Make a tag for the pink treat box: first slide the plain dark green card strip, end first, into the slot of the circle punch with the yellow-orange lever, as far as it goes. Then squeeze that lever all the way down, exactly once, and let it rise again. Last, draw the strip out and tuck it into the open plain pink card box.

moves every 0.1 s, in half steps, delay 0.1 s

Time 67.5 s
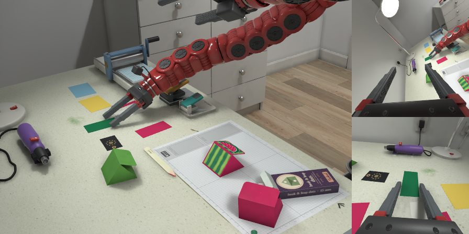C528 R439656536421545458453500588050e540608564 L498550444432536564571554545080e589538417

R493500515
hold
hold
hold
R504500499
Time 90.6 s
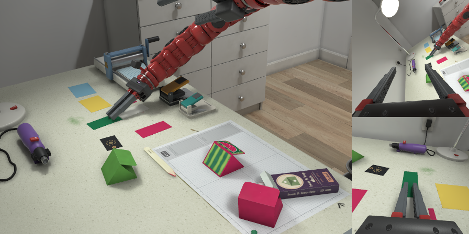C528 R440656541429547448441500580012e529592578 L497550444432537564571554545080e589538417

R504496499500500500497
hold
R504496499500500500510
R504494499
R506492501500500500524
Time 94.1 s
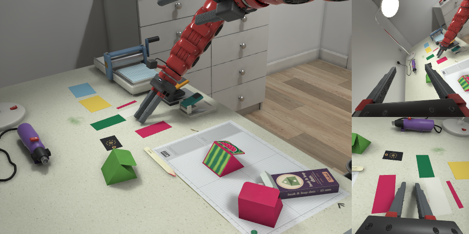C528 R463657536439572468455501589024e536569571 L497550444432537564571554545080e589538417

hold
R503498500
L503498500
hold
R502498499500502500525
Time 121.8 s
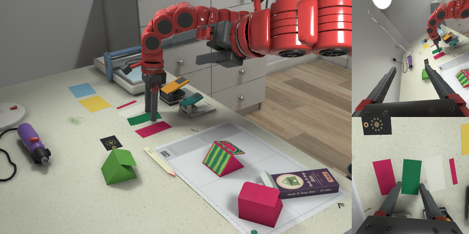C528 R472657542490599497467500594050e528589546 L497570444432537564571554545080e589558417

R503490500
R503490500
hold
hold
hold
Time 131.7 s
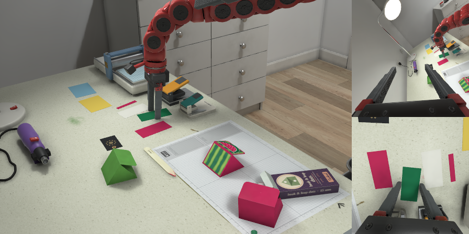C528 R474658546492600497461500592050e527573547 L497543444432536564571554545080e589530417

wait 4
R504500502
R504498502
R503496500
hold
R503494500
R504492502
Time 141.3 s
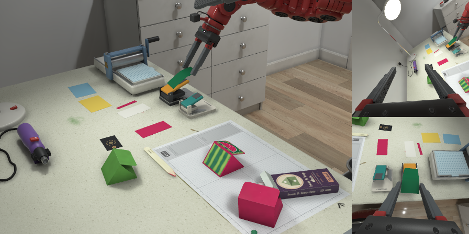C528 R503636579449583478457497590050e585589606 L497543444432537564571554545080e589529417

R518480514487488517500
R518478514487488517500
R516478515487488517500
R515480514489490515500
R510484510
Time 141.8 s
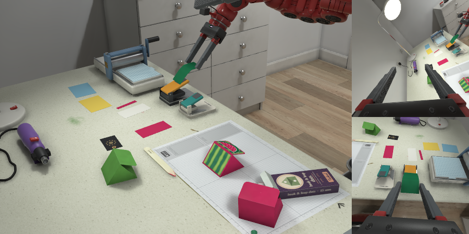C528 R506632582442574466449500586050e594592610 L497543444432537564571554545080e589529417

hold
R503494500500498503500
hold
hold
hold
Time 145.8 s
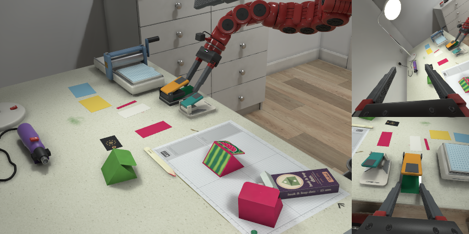C528 R502653580445576465446500584050e590602603 L497543444432537564571554545080e589529417

hold
hold
R502496499500500500510
R502496499500500500509
hold
R503498500
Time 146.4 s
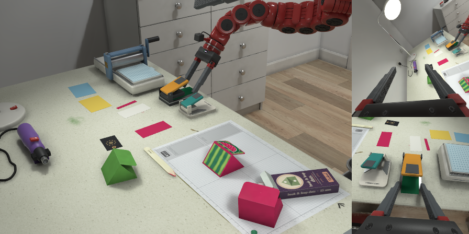C528 R502653579446576465447500584060e589602603 L497543444432537564571554545080e589529417

hold
hold
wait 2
R505468504496498508497
R509438506492498513500e522494513
R505412504492498513500e517484517
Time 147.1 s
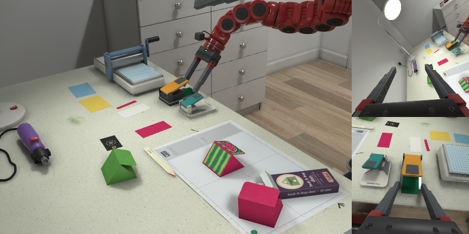C528 R502651580444575465446500584056e590602603 L497543444432537564571554545080e589529417

R494408495493498510461
R471432481
R454464471498498504473
R457496472
R471516481
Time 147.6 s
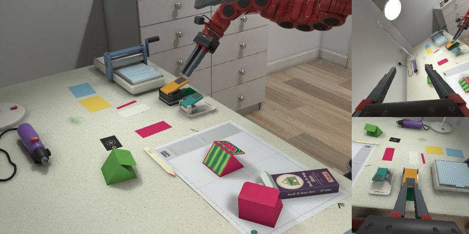C528 R498638577441571462445500584015e589598605 L497543444432537564571554545080e589529417

R491526494
R500528500 L506496501
R504526502
R506530501
R507534502
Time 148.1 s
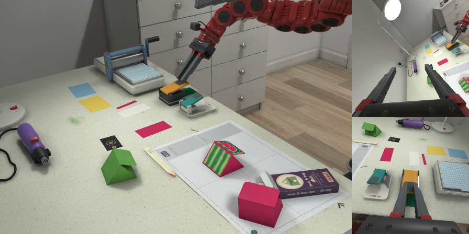C528 R496643575440570461445500584015e586600603 L498543444432536564571554545080e589529417

R507534502
R505528504
hold
hold
hold
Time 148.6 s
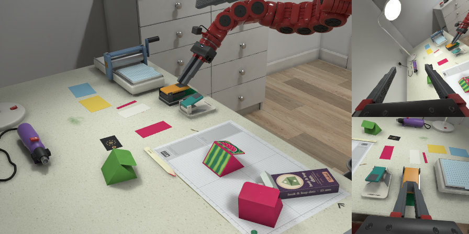C528 R496645575439569461445499584015e587602602 L498543444432536564571554545080e589529417

hold
R500502503
R500484503
R497466500e488484504
R501458502500500497519
R523460515500500497500
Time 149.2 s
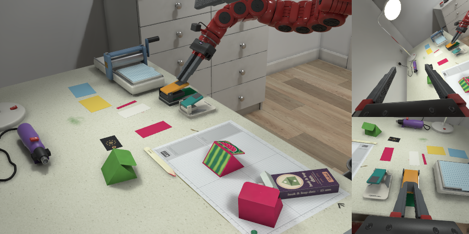C528 R496642575440570461446500584015e587601603 L497543444432537564571554545080e589529417

R546472529500500497537
R560502538
R562534537500500500527
R551556529
R537560523
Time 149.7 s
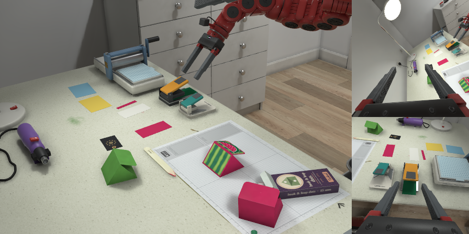C528 R504642581441571462446500584062e593599606 L498543444432537564571554545080e589529417

R525546514
hold
hold
hold
hold
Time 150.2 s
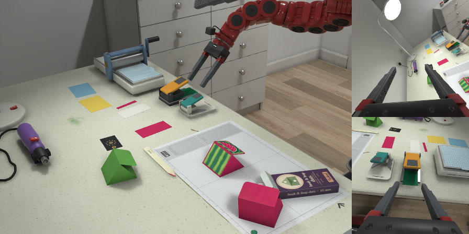C528 R508649583441571462446500584062e599602606 L497543444432537564571554545080e589529417

hold
hold
R500498500
hold
hold
R500498500
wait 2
R494510495e487512489
R485522489e480520483
R479530485
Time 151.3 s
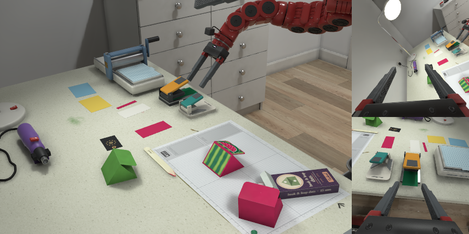C528 R507650583441571462446500584062e598603606 L497543444432537564571554545080e589529417

R483528487
R490518493500500500500
hold
hold
hold
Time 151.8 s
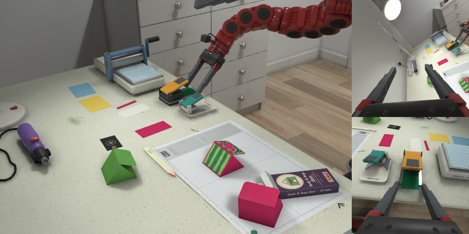C528 R504655581441571461445500584062e595606603 L497543444432537564571554545080e589529417

R503498500500500500495
hold
hold
R500498500500500500495
hold
R502498499500500500495
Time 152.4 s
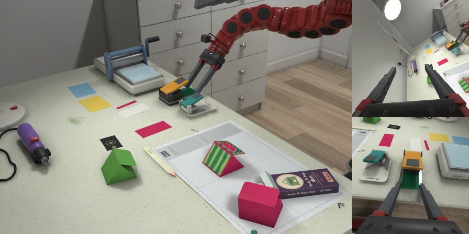C528 R504655581441571461445500584051e595606603 L497543444432537564571554545080e589529417

hold
R503498500500500500495
hold
hold
hold
R517496510
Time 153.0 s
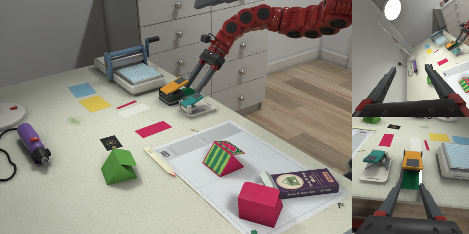C528 R504655581441571461445500584050e594606603 L497543444432537564571554545080e589529417

R534494520
R548494529
R552490531
R551472525500498500500
R548448515502496496500
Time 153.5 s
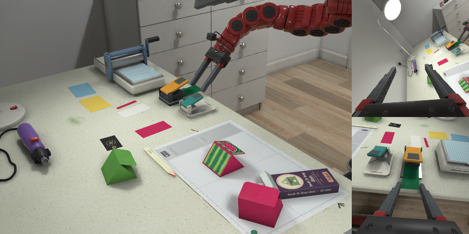C528 R510654585441571462446500584050e601605605 L497543444432537564571554545080e589529417

R539420496504494495500e520456520
R530402480504492492500e503448520
R521390467504492492500
R513388461503490490500
R505396446501490492500
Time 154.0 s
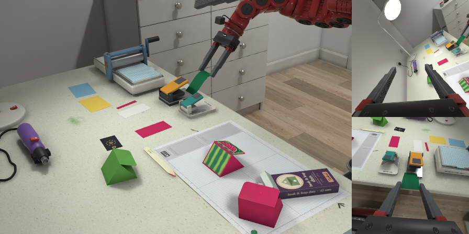C528 R518639584444574463443499582050e605596609 L497543444432537564571554545080e589529417

R496410431502488493500
R483430413501488494500e430470492
R472452397500486497500e422484478
R464472387497486500500e420496465
R460484385497486502500e422500458
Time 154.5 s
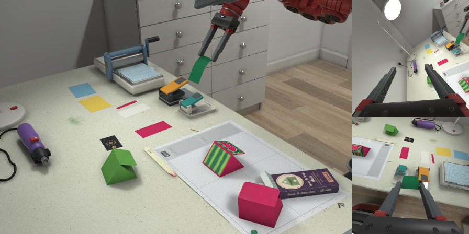C528 R516623570450577460437500578050e595587610 L497543444432537564571554545080e589529417

R464490383497488502500e427502452
R470494381498488504500e432504448
R477494378498488504500e437504445
R485494377498488504500e442504441
R492492377497488502500e447504437
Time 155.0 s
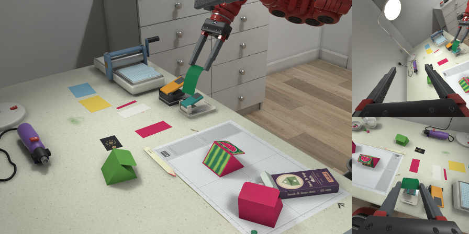C528 R509621546454576455430501572050e581587601 L497543444432537564571554545080e590530417

R497494378497488502500e450504435
R505494378497488502500e455506431
R512494377498488504500e461506430
R519494377498488504500e465506429
R526494379497488502500e470506428
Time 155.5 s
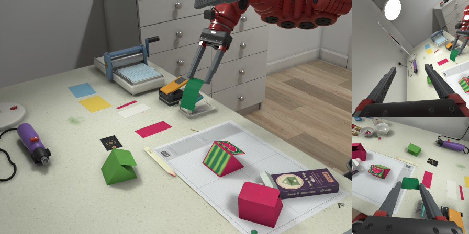C528 R508620521457575449425501566050e571588588 L497543444432537564571554545080e590529417

R531494380498488501500e474506427
R538494383498490501500e479506424
R545496385498490501500
R550496386497488502500
R556496390497488502500
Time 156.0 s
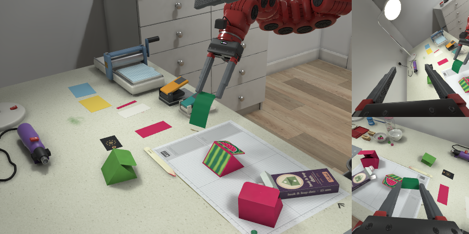C528 R514620497460574446420501560050e566589573 L497543444432537564571554545080e590529417

R561496393497488502500
R568494396497488502500e503510423
R573494400498488501500
R577496402498488501500
R582496405498488501500
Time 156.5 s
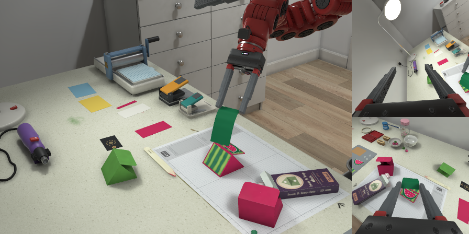C528 R526620475464572441415500553050e566590558 L497543444432537564571554545080e590529417

R583496407497490502500
R584494411497490502500
R577494419497490502500e519506431
R566494432498490501500e518506440
R544496455
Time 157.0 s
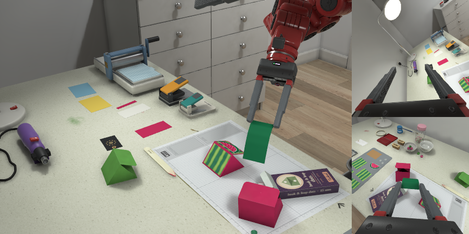C528 R543619456467571438411500547050e569591544 L497543444432536564571554545080e590529417

R523496478
hold
hold
hold
hold
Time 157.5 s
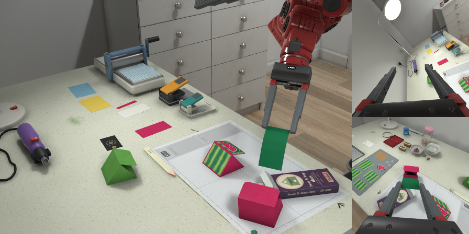C528 R548619450469571437410500544050e571592538 L497543444432536564571554545080e590529417

hold
R502498503
hold
hold
hold
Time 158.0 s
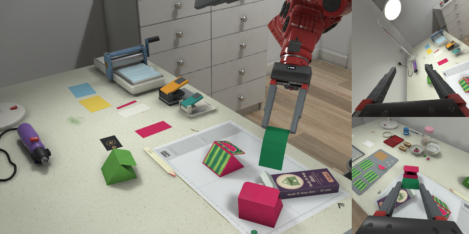C528 R548619450469571437410500544050e571592539 L497543444432536564571554545080e590529417

R491514487
R483530473
R476536461
R476532461
R481524464
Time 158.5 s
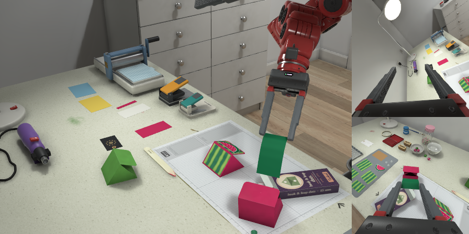C528 R546623447470571437410500544050e570592536 L497543444432536564571554545080e590530417

R483524470
R488528477
R490534483
R491538484
R493540483
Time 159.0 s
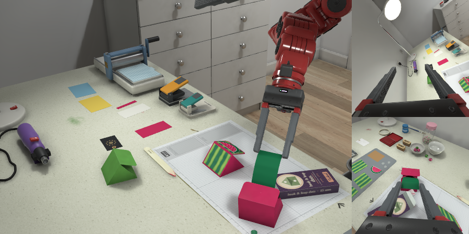C528 R542629440469571437410500544050e570594531 L498543444432536564571554545080e590530417

R491544484
R490542483
R491540482
R493540483
R496526488
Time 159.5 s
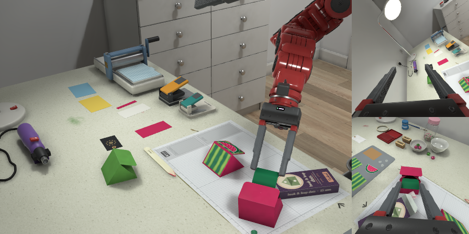C528 R541638437469571437410500544050e571597528 L497543444432536564571554545080e590530417

hold
hold
R500500503
hold
hold
